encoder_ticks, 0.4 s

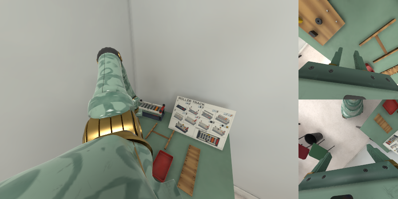R joints 143 33 -102 91 -96 132 -169, 379 -161 1416, 0 0 -100, 0 100 0, 110. L joints 4 115 -74 101 -54 24 33, 131 626 957, 0 -1 -100, 97 -24 1, 36. Torso joints 442. Base. Head 72 32. Camera 63 86 1502, 27 81 -53, 95 -31 0
3678,2421,884,3088,957,3550,129,110,2093,3351,1209,3200,1437,2326,2421,36,442,0,0,2048,2864,2409

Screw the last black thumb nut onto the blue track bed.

3678,2420,883,3088,956,3550,129,110,2318,3255,906,3020,1645,2342,2172,36,442,0,0,2048,2863,2409
